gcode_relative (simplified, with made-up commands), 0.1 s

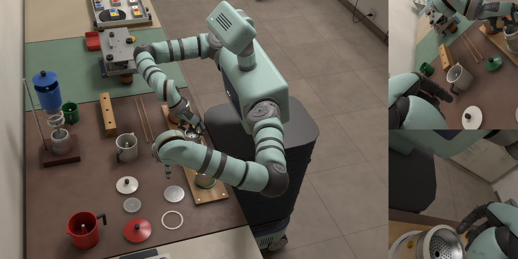R 314 79 89, 0 -1 -100, -76 65 0, 34, tips 12 8 92, 13 72 93, 6 38 53. L 484 322 235, 0 0 -100, -20 98 0, 52, tips 12 6 104, 12 -82 105, 5 -37 62. Base. Camera 655 1101 1177, -23 -67 -70, -96 28 4

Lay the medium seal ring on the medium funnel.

T1 G91 G1 X-0.6 Y-0.1 Z1.1 A0.0 B0.0 C0.0 S36.3
T1 M100 (thumb) 0.5 -1.1 1.1
T1 M100 (index) 0.0 1.0 1.1
T2 G91 G1 X8.9 Y-3.7 Z-16.8 A0.0 B0.1 C3.1 S39.3
T2 M100 (thumb) 0.0 -2.4 -2.5
